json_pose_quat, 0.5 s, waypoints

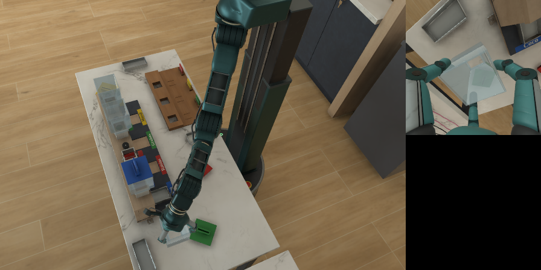R 480 478 146, 0 0 -100, -87 -50 0, 92, tips 0 -57 153, 44 25 152, -48 28 152. Base. Camera 605 850 1347, -26 -49 -83, -92 38 6
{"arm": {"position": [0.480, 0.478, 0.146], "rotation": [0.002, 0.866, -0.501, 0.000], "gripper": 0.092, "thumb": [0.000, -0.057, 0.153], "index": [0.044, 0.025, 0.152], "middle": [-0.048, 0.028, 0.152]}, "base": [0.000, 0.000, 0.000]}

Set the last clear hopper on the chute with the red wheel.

{"arm": {"position": [0.475, 0.479, 0.149], "rotation": [0.000, 0.866, -0.500, 0.003], "gripper": 0.077, "thumb": [0.000, -0.040, 0.152], "index": [0.025, 0.014, 0.149], "middle": [-0.027, 0.015, 0.149]}, "base": [-0.099, 0.000, 0.001]}
